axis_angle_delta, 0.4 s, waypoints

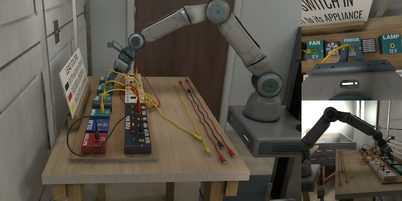R 754 -85 847, 57 0 -82, 0 -100 0, 22. Base. Camera 672 1223 1266, -8 -93 -36, -100 7 3

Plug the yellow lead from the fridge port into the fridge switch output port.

position: -2.1 0.5 2.8; rotation: 0.16 0.99 0.00 0.5
